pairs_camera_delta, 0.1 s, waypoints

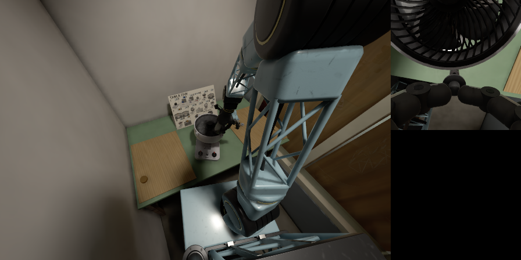R 179 3 829, 2 61 79, 84 -44 32, 6, tips 0 -18 158, 30 96 176, 0 12 161, -30 95 176. Base. Camera 1700, 0 -62 -78

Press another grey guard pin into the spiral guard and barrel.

position x=+0 y=+11 z=+15 rotation rx=+0.6 ry=+0.0 rz=+0.0 grip=-6 thumb thumb_x=+0 thumb_y=+8 thumb_z=-4 index index_x=+0 index_y=+0 index_z=+0 middle middle_x=+0 middle_y=-12 middle_z=-7 ring ring_x=+0 ring_y=+0 ring_z=+0 | base forward=+1 left=+0 turn_left=+0.0
